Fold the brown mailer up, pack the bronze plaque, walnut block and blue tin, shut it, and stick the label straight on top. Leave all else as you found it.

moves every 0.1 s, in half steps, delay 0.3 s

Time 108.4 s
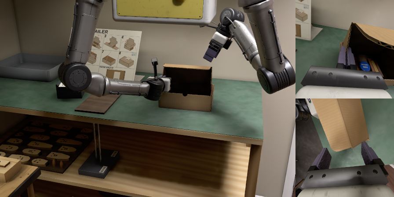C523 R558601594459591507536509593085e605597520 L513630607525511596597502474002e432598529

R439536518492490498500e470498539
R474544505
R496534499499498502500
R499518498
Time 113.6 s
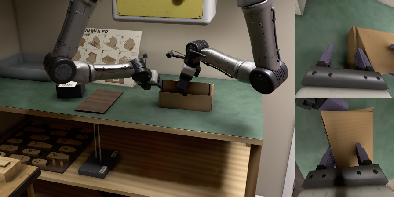C523 R534633599471592527524480595058e600598525 L503638612537562569592486463060e417594539

hold
hold
R499506489482500503504
R497508482469500508508
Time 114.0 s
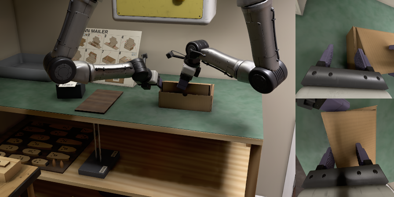C523 R534633599471592525523482595058e600598525 L503638612537562569592486463060e417594539

R497510482462500510500
R496514484462500508500
R498516491474500505500
R500520494486500504500e499500512
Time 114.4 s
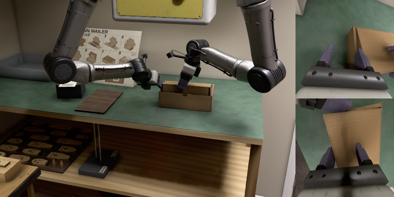C523 R533634597468594514524494597060e600598527 L503638612537562569592486463060e417594539

R500522494
R501518496
R501510496498500499500
R501500496498500499460 L495510495500500508470
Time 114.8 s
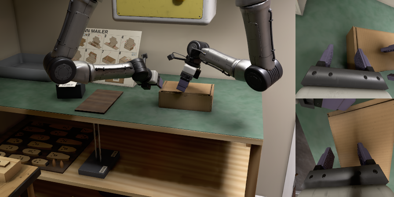C523 R533637596464593500524510597066e598598530 L503638612537562569592486463060e417594539

R513466499499500498460 L476480491502502515500
R529434502499500496460 L449450488505504524500e449472510
R561436513503500490500 L412448487512510537500e420452510
R591464522504500487460 L384468490518514545500e405438504
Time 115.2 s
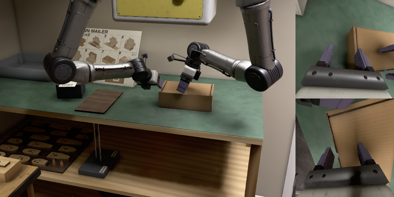C523 R533638596465593499524510597066e598598531 L503638612536562569592488463060e417594540

R612484524504500485460 L368486483521516550500e402426495
R612486524505498483460 L366488482521514550500e406418494
R611486528505498483463 L367488485521514550500e413414498
R605488526504500485500 L368488483521516550500e420410502
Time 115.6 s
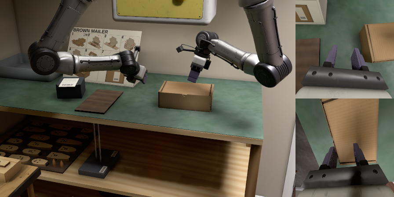C523 R548627599472596501525506597042e606595532 L484630609525564573588516456037e403585541

R566494515503500490500 L370488483521516550500e427408506
R526498505 L370488483521514550500e437406511
L367488485521514550500
L370486483521514550500
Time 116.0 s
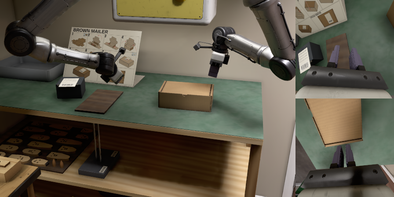C523 R571624603483598504524500597001e620587532 L453627606511557582568556452030e380563542

L370488483521516552500
L370486483521514552500
L369488485521514552500e477436543
L379494488520514547500e485450558
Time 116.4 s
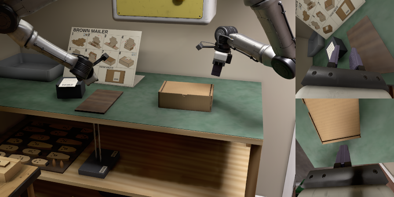C523 R571624604483598504524500597000e621587532 L430624603503547588543579456030e372548545

L405514512514510537500e497486545
L436534534510506524500e506520514
L468536532
L485522516501500504500
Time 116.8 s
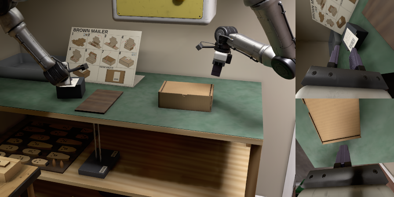C523 R571624604483598504524500597000e621587532 L405622601499534594508594466030e367535554

L494508507
L499504502
hold
hold
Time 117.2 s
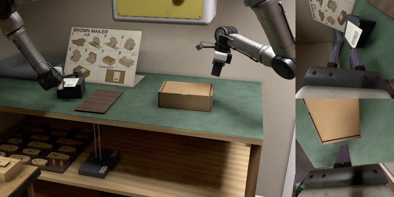C523 R571624604483598504524500597000e621587532 L398628607498531595500595469030e368538556

L509532511510500501500
L519560522518502501500
L522560531517502499500
L510536538511502499500
L499518541504500501500
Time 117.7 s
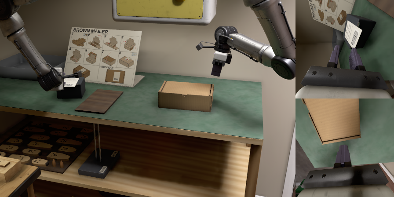C523 R570624604483598504524500597000e621587532 L398629608498529596500596471030e369541554

R498500499 L500512535
L502506523
hold
hold
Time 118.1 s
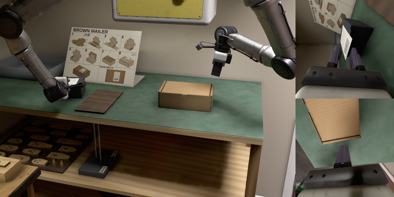C523 R571624604483598504524500597000e621587532 L401639615499520598500598480030e375555549

L500500500500500500470
hold
hold
hold
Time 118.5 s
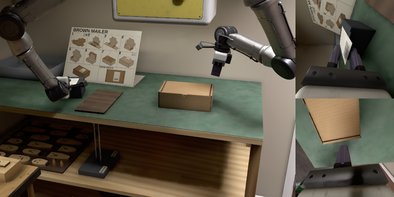C523 R571624603483598504524500597000e621587532 L401639618499521598500598479030e376556550

hold
hold
hold
hold
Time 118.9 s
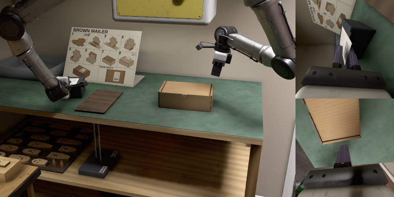C523 R571624603483598504524500597000e621587532 L401639618499520598500598480010e376556550

hold
hold
L499494489
L500486479
L501466467
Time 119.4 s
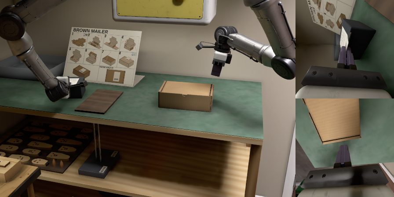C523 R571624603483598504524500597000e621587532 L401639618499520598500598480000e376556550

L503444468
L516428467
L534428468500502500500
L574452473500504500500
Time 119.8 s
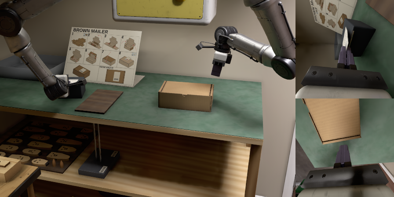C523 R571624603483598504524500597000e621587532 L402633613499521598500598479000e372549550

L607478483500506500500
L630496489502506499500
L631500492502508499500e534572468
L631502492500508500500e542578470
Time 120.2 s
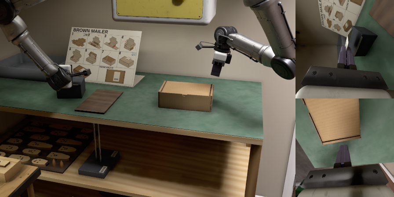C523 R570624604483598504524500597000e621587532 L411623608500521598499598479000e370542552

L631504492500508500500e550580471
L631506492500508500500
L631504492500508500500
L631504492500508500500
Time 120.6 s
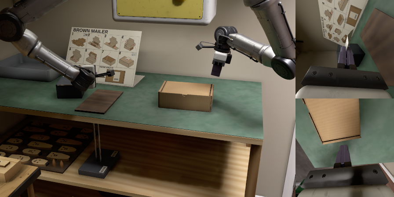C523 R570624604483598504524500597000e620587532 L441623605505521598499598479000e379560543

L631504492500508500500
L629504491500508500500e583576486
L629504491500506500500e588570490
L629504491500506500500e594566492
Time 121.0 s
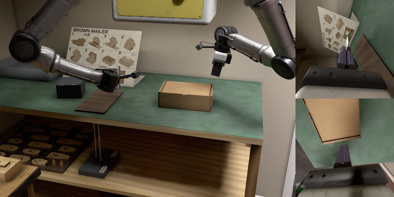C523 R571624603483598504524500597000e620587532 L465624603510521597498598479000e389573538

L629504491500508500500
L629504491498508499500
L629504491498508499500
L629504491501506498500
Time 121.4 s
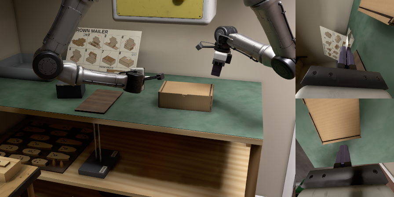C523 R571624603483598504524500597000e620587532 L492624601514520597497598480000e408588535

L627504491500508500500
L621502491500508500500e601526510
L608502493500506500500e590518513
L574502496500504500500
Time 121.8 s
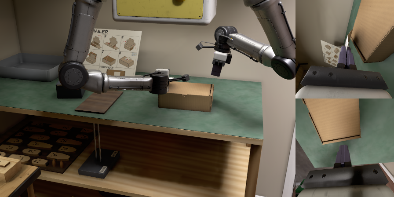C523 R571624603483598504524500597000e620587532 L518625599518520596496598480000e429598533

L538502496
L511502499
hold
hold
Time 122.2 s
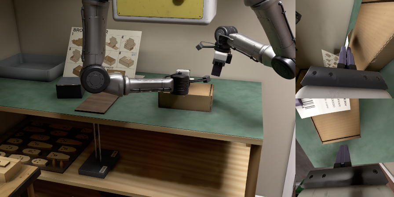C523 R571624603483598504524500597000e620587532 L537625597522520595495598480000e448602535

hold
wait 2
R463506512500500494500 L500516500
R424510526498500487500 L500530500
R398512535496498484500 L498534501
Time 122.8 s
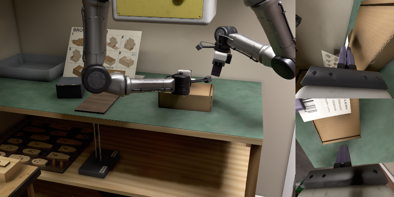C523 R571624603483598504524500597000e620587532 L538625597522521595495598480000e449602535

R403512535497498482500 L498528499
R410518530497498482500 L502524499
R418524526496498484500e441494568 L500524500
R447532518e467490549 L499524502
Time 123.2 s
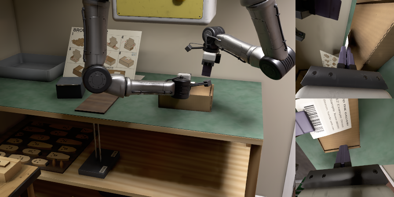C523 R558626608490599502524500597000e610590541 L538630597522521595495598480000e450602536

R478538510e486496519 L502522501
R496546499 L501514498
R499544498
R500534500
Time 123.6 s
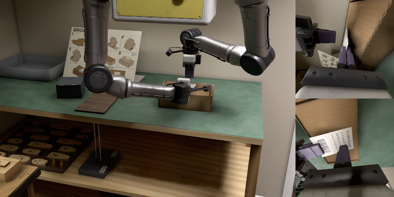C523 R542631614500600500522500597000e598590554 L538635597522520595495598480000e451603537

R501522502 L500500500500500500510
R502512501 L500496500500500500509
L500494500
hold
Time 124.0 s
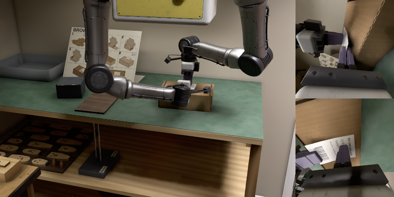C523 R542639614500600500522500597000e596591553 L538637597522520595495598480000e451603537

L501498496
L498496485
L494494469
L489492453
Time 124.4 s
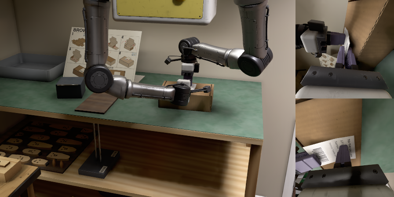C523 R542640614500600500522500597000e596591553 L538636597522520595495598480009e451603537

R501506498 L487490444
R499494489 L486484432
R496484478 L478478433500500500540
R493488460 L440472464500500500540
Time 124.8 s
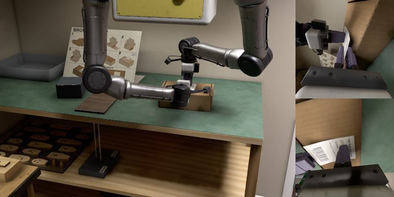C523 R542640614500600500522500597000e596591553 L537635592522520595495598480009e449602534

R489500453 L399470504500500500540
R491514466 L371468528500500500540
R496520486 L371468530500500500540e373462522
R501516498 L373466528
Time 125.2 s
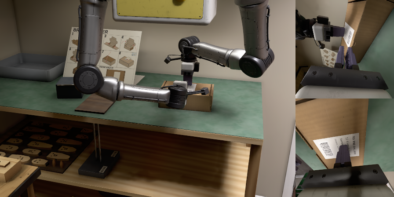C523 R541638608500600500522500597000e598593549 L528630581522521595495598480009e436598526

R500504500 L382468527
R497492489 L423480515
R495482476
R493486459 L500500500
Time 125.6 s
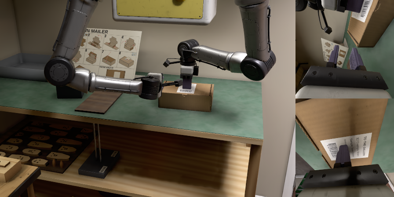C523 R540640605500600500522500597000e597593547 L505624586522521595495598479037e416592530

R493500452
R492514464
R496520484
R500516500
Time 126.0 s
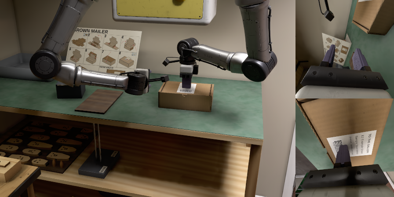C523 R539638601500600500522500597000e598594545 L495622588522521595495598479050e407587532

R503498503500500500540
R518460511500500500540
R540418520500500500540
R575410521500500500540
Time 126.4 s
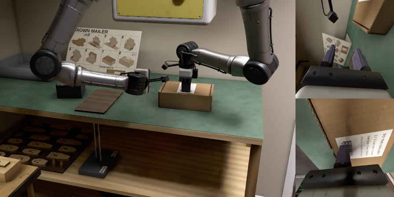C523 R538641596500600500523500597000e598595541 L495622588522521595495598480050e408587532

R602426513500500500540
R613440505500500500537
R601448504e579460487
R567464505
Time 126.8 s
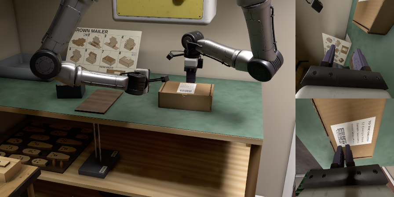C523 R546628599500600500522500597013e605592543 L495622589522521595495598480050e408587532

R534482504
R510494501
L500500500
R502500501
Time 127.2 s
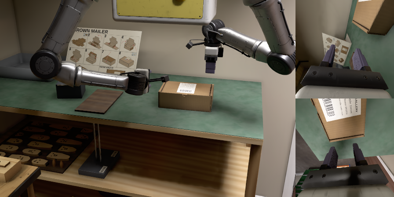C523 R566617600500600500522500597049e620585540 L495622588522521595495598480050e408587532

hold
hold
hold
hold
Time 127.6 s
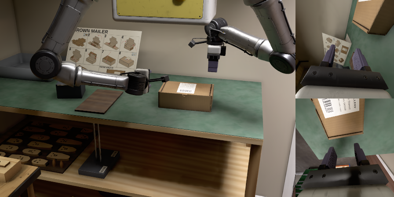C523 R567617600500600500522500597050e621584540 L495622588522521595495598480050e408587532

hold
hold
hold
hold
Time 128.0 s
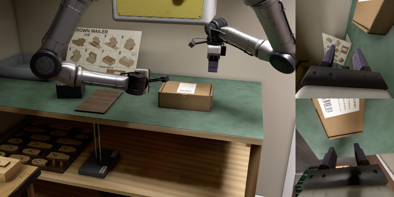C523 R567617600500600500523500597050e621584540 L495622588522521595495598480050e408587532

hold
hold
hold
hold
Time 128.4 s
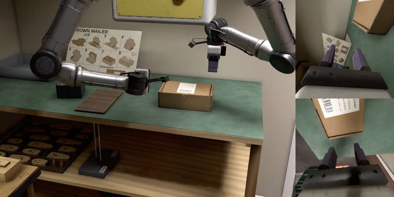C523 R567617600500600500523500597050e621584540 L495622588522521595495598480050e408587532

done
